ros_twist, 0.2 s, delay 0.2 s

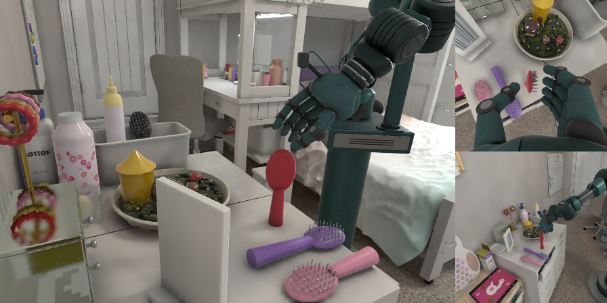R 356 640 202, 61 -3 -79, 7 -99 9, 40, tips 0 -30 144, 35 28 147, 12 28 147, -12 28 147, -35 28 147. Camera 471 1233 384, 3 -94 -35, -100 -4 3

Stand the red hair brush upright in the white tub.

twist: {linear: {x: 0.027, y: -0.001, z: -0.079}, angular: {x: 0.00, y: 0.00, z: 0.00}}
gripper: {position: 0.031}
thumb: {thumb_x: 0.000, thumb_y: 0.023, thumb_z: 0.000}
index: {index_x: 0.000, index_y: -0.020, index_z: 0.000}
middle: {middle_x: 0.000, middle_y: -0.020, middle_z: 0.000}
ring: {ring_x: 0.000, ring_y: -0.020, ring_z: 0.000}
little: {little_x: 0.000, little_y: -0.022, little_z: 0.000}
